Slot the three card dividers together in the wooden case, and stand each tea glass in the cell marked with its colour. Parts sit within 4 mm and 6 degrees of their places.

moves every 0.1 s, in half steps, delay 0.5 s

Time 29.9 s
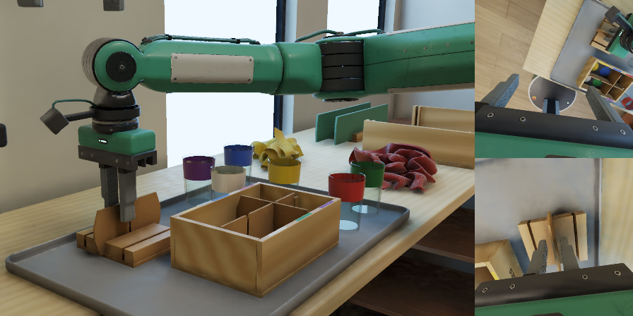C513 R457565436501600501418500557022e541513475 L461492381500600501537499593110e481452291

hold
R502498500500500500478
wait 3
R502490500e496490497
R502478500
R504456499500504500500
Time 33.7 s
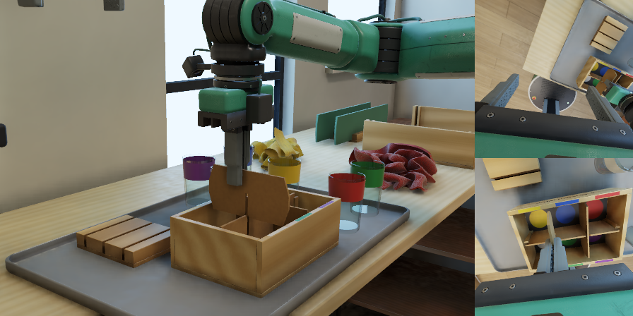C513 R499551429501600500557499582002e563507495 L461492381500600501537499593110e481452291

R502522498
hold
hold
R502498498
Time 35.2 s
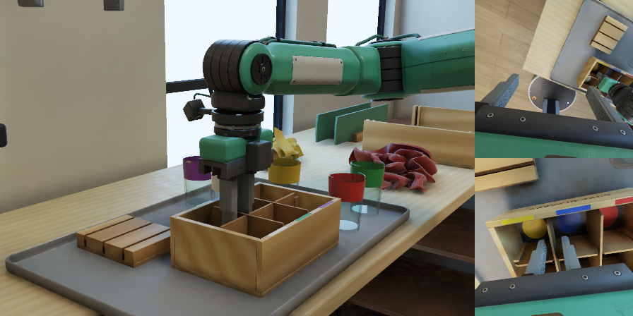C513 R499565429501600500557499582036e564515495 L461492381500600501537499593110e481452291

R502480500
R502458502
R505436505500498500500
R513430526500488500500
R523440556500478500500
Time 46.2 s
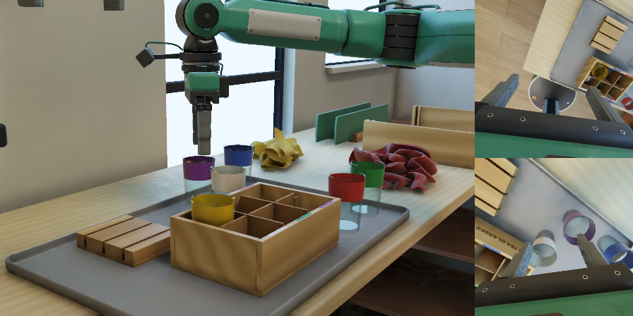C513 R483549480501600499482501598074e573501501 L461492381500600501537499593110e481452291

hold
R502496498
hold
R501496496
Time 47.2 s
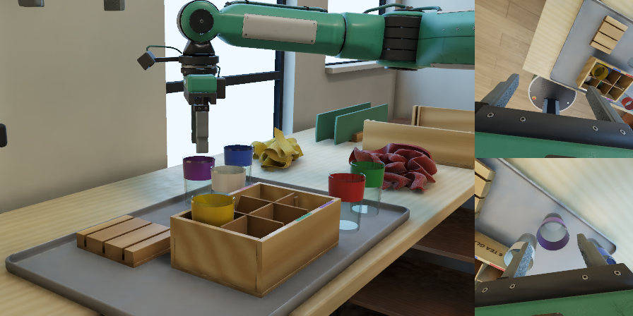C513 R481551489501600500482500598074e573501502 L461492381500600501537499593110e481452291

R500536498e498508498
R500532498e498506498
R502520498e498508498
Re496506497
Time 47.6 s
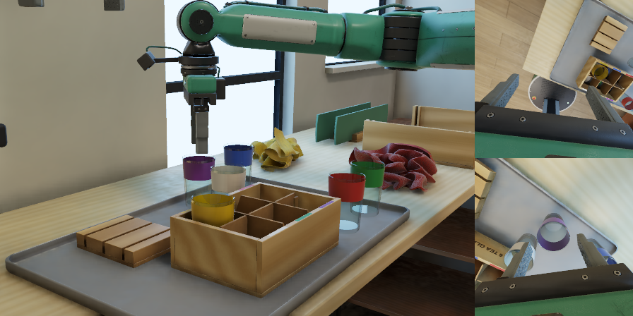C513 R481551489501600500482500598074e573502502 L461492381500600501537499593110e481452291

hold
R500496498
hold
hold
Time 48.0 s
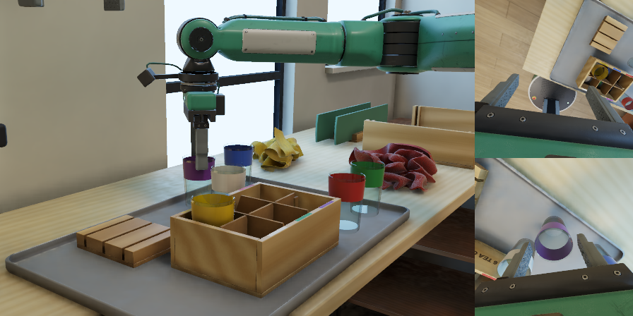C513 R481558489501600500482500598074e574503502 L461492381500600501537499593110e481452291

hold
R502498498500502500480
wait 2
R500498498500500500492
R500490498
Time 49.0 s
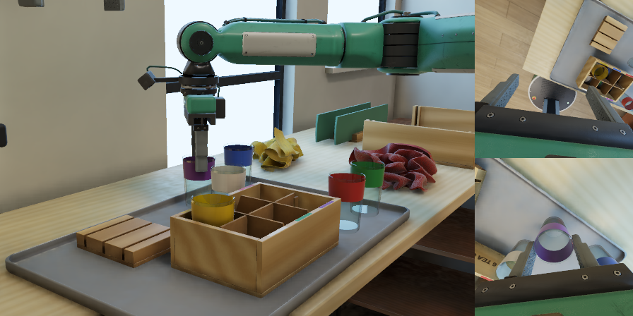C513 R481559489501600500483500599058e574504502 L461492381500600501537499593110e481452291

R521396477
R536402461
R550418442e521470509
R564442430e527476510 Le497502504
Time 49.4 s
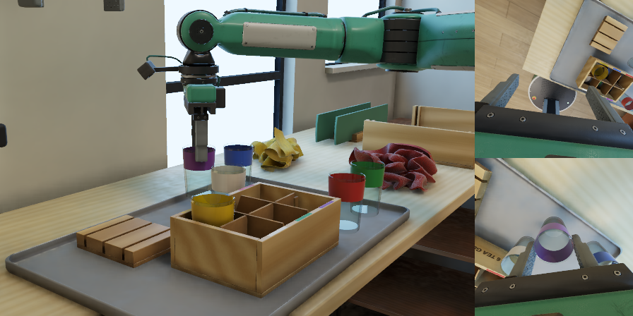C513 R481553489501600500483501599058e574502502 L461492381500600500537499593110e481452291

R573464421e527486510
R576484416e527498510
R577490414
R581498412
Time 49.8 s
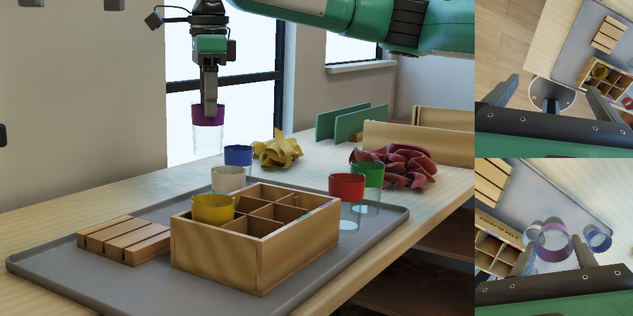C513 R487532483501600500483500599058e575495503 L461492381500600501537499593110e481452291

R581502412
R574508417
R569518423
R553526441
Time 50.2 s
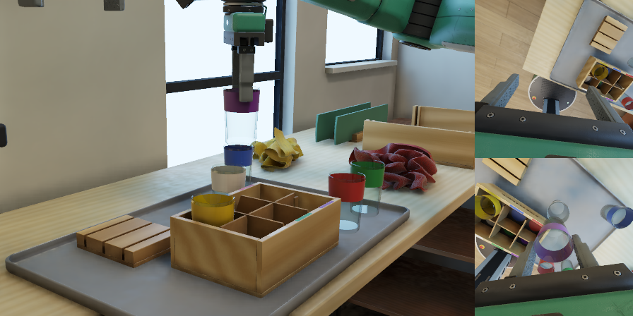C513 R502525466501600500483500599058e583492505 L461492381500600501537499593110e481452291

R531528466
R512522484e500504500
R505510493
hold
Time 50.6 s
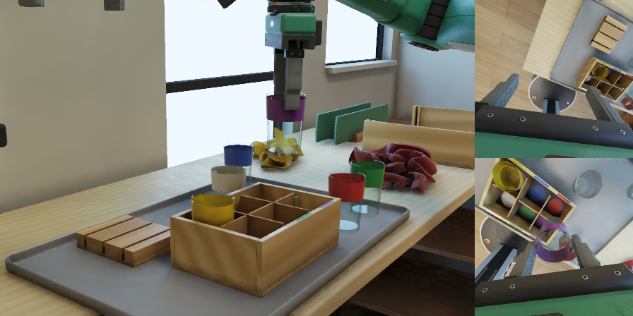C513 R518526449501600500483500599058e587492507 L461492381500600501537499593110e481452291

hold
hold
hold
hold
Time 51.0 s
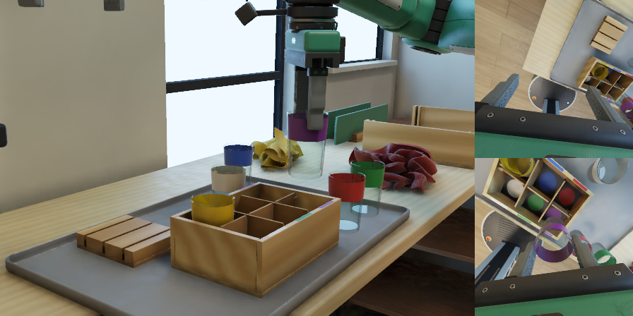C513 R524531442501600500483500599058e587494507 L461492381500600501537499593110e481452291

R500500498
hold
R500500498
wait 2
R502506498
R502518498
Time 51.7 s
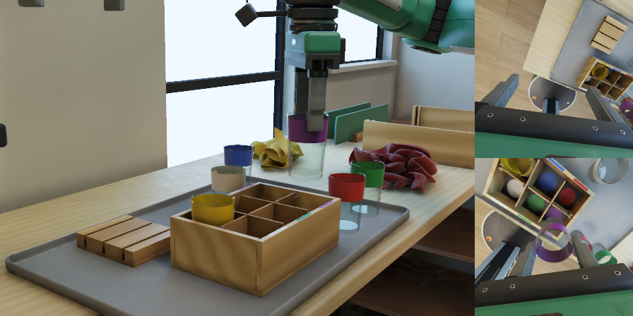C513 R524532442501600500483500599058e588494507 L461492381500600501537499593110e481452291

R502536498
R502552500
R502570500
R502578498
R502570498
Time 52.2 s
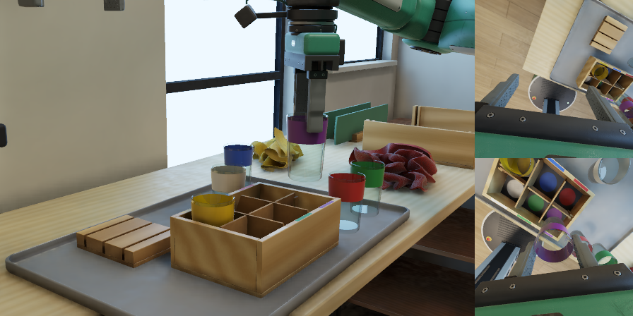C513 R524533442501600500483500599058e588494507 L461492381500600501537499593110e481452291

R500552498
R500532498
R502518498
R502508498
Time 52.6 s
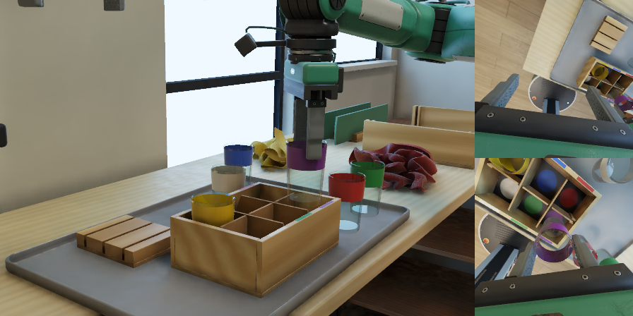C513 R524544443501600500483500599058e589499508 L461492381500600501537499593110e481452291

hold
hold
hold
R500500498500500500516
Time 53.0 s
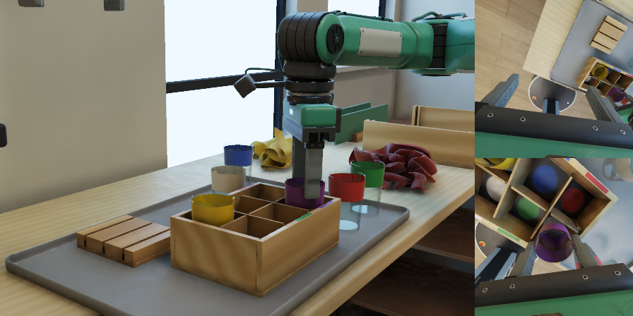C513 R524556443501600500483501599058e590505508 L461492381500600501537499593110e481452291

hold
hold
R502498498
R502490498
R502480498e500486502
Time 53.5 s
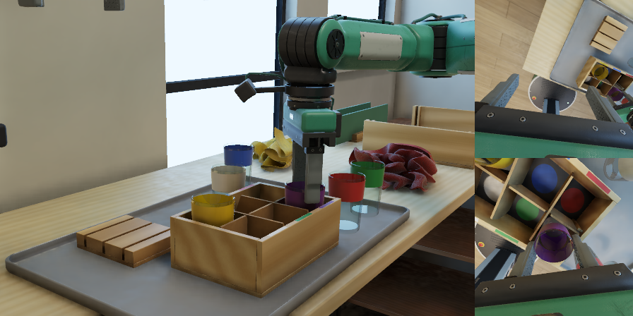C513 R524558443501600500483500599058e590505508 L461492381500600501537499593110e481452291

R507464505
R516450516
R531456537
R552476562
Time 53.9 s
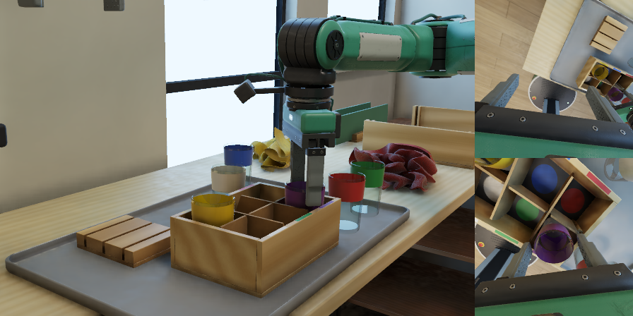C513 R524558443501600500483500599074e590506508 L461492381500600501537499593110e481452291

R566492578
R569498582
R567500582
R566500580
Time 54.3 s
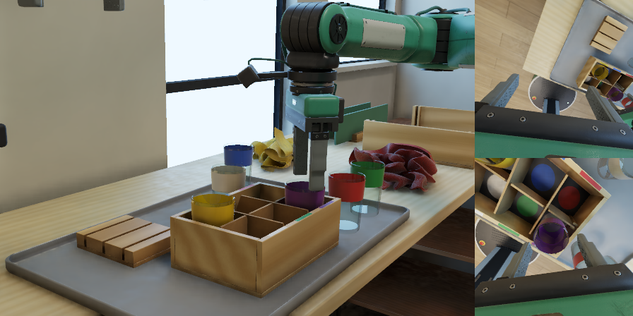C513 R525551444501600500483500599074e592502508 L461492381500600501537499593110e481452291

R562500575
R559502571
R545506555
R528510532502500500500
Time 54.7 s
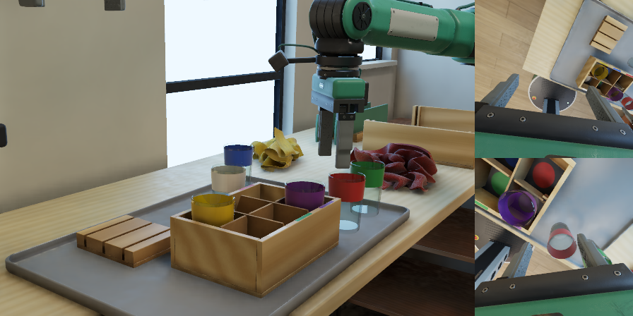C513 R538548460501600500483501599074e615500512 L461492381500600501537499593110e481452291

R514508514
R505504505
hold
hold
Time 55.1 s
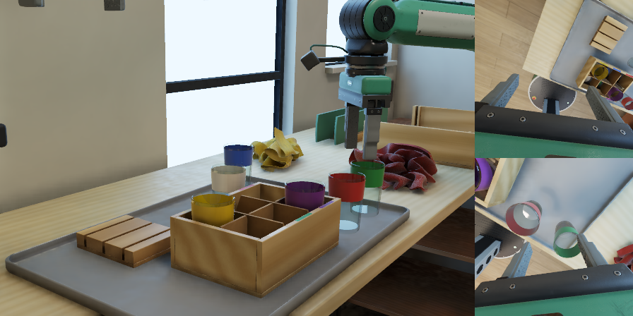C513 R551549477501600499483501599074e638498509 L461492381500600501537499593110e481452291

hold
R501504496
R500512498
R502526498
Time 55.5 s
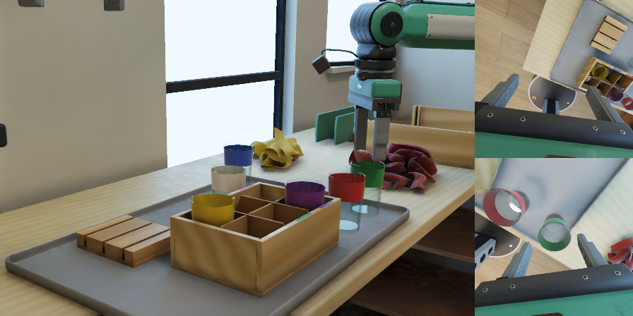C513 R555551482501600500483500598074e644497508 L461492381500600501537499593110e481452291

R502534498
R500530498
R500518498
R500508498
hold
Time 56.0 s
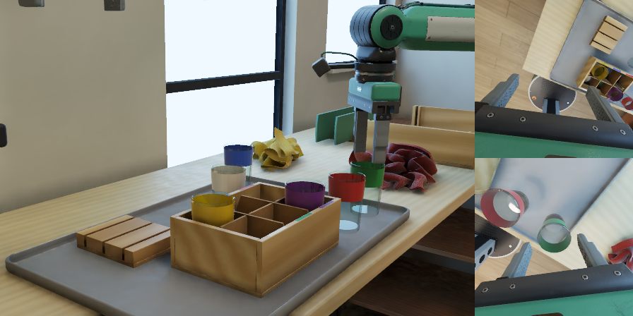C513 R555552482501600500483500599074e644498508 L461492381500600501537499593110e481452291

hold
R503498496500500500479
hold
hold
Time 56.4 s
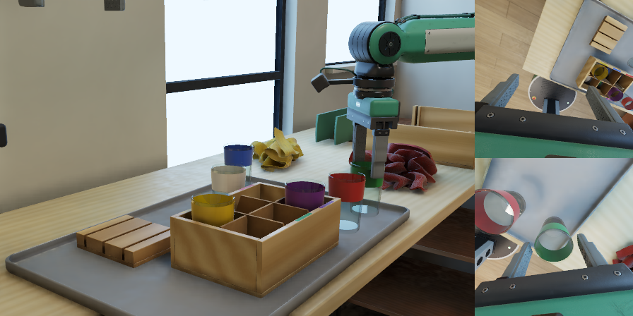C513 R555559482501600500483500599074e644498508 L461492381500600501537499593110e481452291

hold
R500496498
R500484498500500500493
R500466498
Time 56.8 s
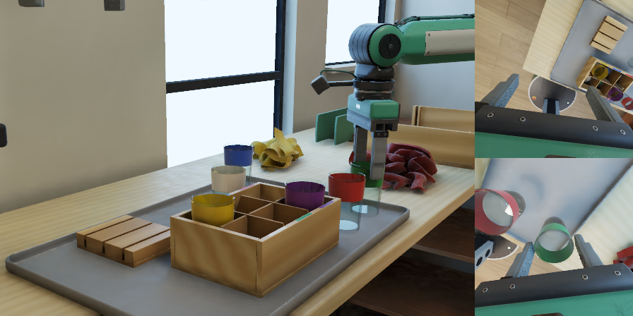C513 R555559482501600500483500599058e644498508 L461492381500600501537499593110e481452291

R500440498500498500504
R499416492
R487402478
R473402462
R456424441e413488518 Le500502502
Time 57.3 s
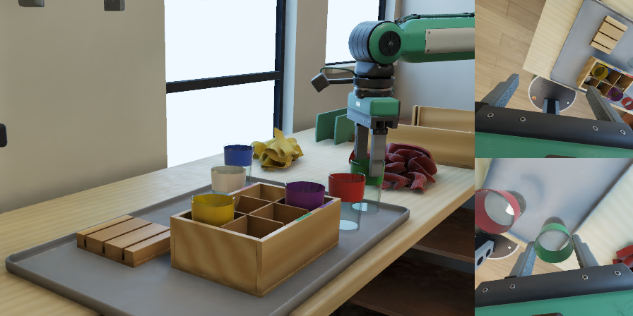C513 R555557482501600500483500599058e644498508 L461492381500600501537499593110e481452291

R442450423
R435474412
R434492408
R432496408
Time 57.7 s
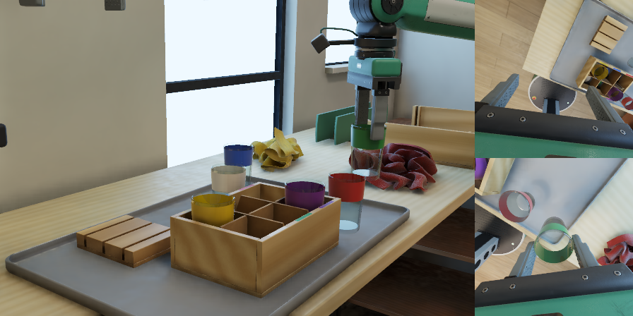C513 R554542480501600500482500598058e642497508 L461492381500600501537499593110e481452291

R430498408e373494486
R432498406e374490476
R434498408e379494469
R437500415e390496465
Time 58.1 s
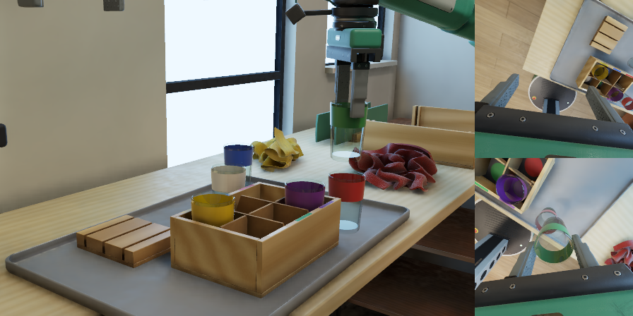C513 R541530463501600500482500598058e620495512 L461492381500600501537499593110e481452291

R444500424
R459502444
R478506467
R492504485
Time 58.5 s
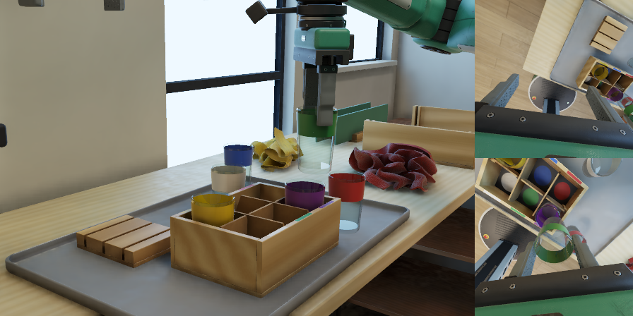C513 R526530444501600500482500598058e593494509 L461492381500600500537500593110e481452291

hold
hold
hold
R502506498
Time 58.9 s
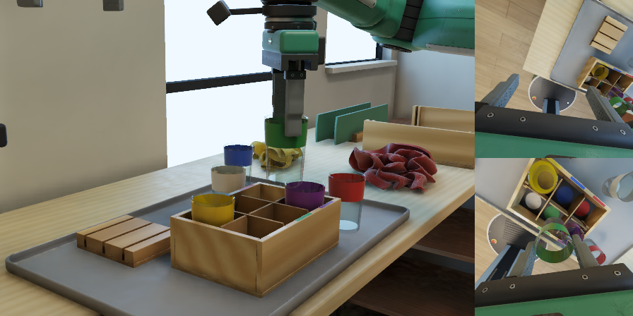C513 R515531430501600500482500598058e572493501 L461492381500600501537499593110e481452291

R504518499
R504538501500502500500
R502554500
R502570500
R502578498
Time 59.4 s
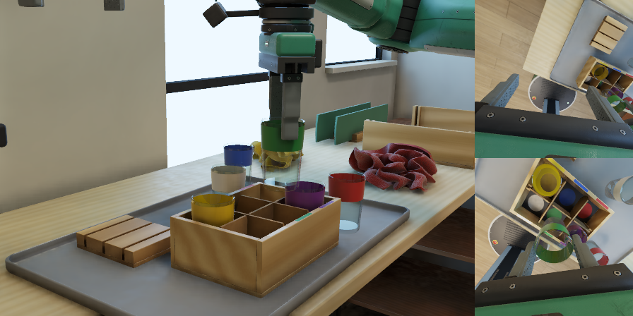C513 R514532429501600500482500598058e570493500 L461492381500600501537499593110e481452291

R502570498e504528501
R502552498e506520503
R502532498
R500518498
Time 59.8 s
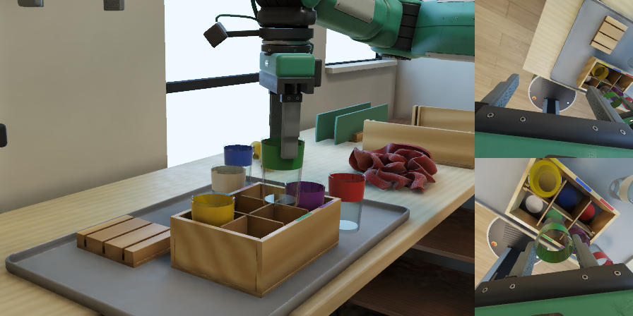C513 R514540429501600500483500599058e571497501 L461492381500600501537499593110e481452291

R500508498
hold
R502498498
hold
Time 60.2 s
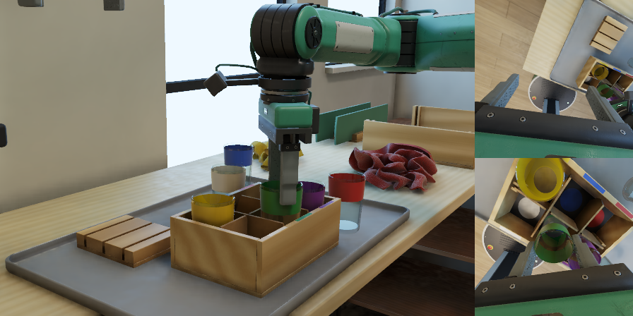C513 R514555429501600500483500599058e572504501 L461492381500600501537499593110e481452291

R502498498500500500516
hold
hold
hold
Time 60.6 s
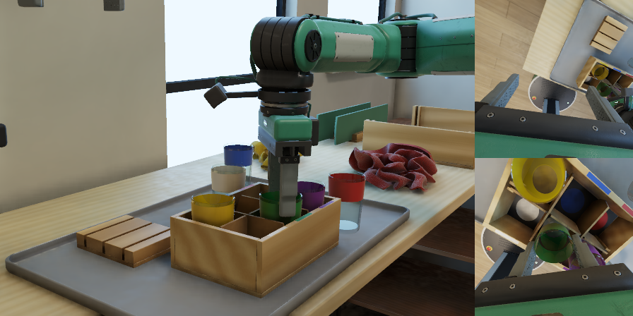C513 R514558429501600500483500599058e572505501 L461492381500600501537499593110e481452291

R500496498
R500486498
R504470503
R516456514
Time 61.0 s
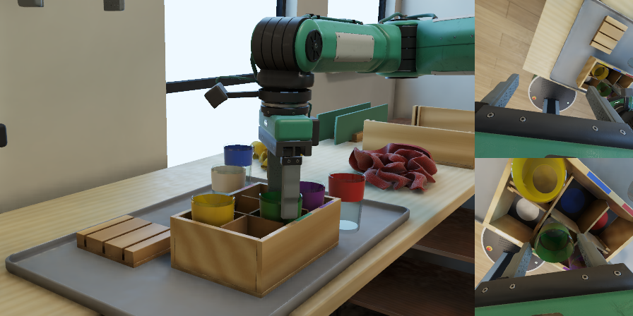C513 R514558429501600500483500599074e572505501 L461492381500600501537499593110e481452291

R532450533
R553468556
R568488576
R575498585
R575498583
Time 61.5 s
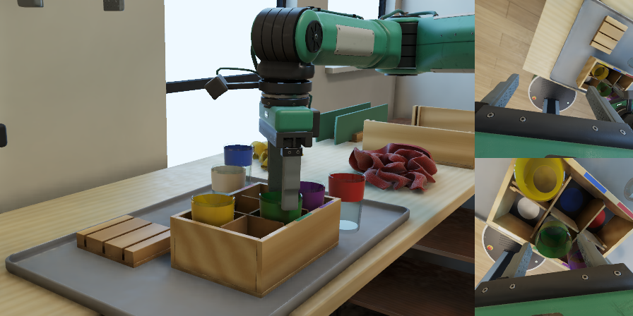C513 R515554429501600500483500599074e572504501 L461492381500600501537499593110e481452291

R570502578
R563504569e608490509
R546508549
R526508528
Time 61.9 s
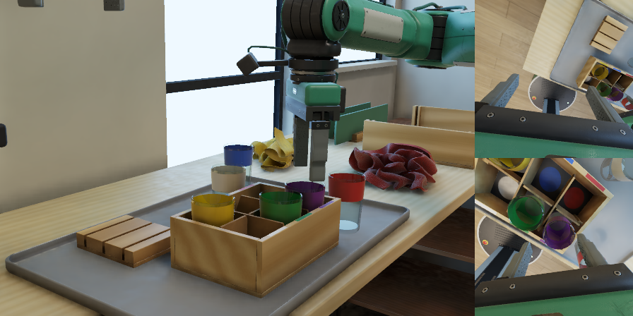C513 R526548443501600500483500599074e588501507 L461492381500600501537499593110e481452291

R511506510
hold
hold
hold
